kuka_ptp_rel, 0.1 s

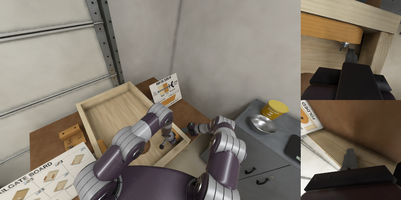R joints 25 77 26 53 -117 -58 -39, 510 -212 61, 19 74 -64, -53 -47 -71, 0. L joints -39 67 9 92 -53 -9 47, 403 -125 67, 14 -28 -95, -73 -68 9, 0. Torso joints 810. Base. Camera 26 5 926, 68 7 -73, 9 -100 0

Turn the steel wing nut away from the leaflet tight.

R: PTP_REL {A1 -0.07, A2 0.14, A3 -0.11, A4 -0.13, A5 -0.04, A6 0.00, A7 0.17}
L: PTP_REL {A1 2.80, A2 1.98, A3 -5.03, A4 2.11, A5 -9.94, A6 -0.21, A7 7.31}
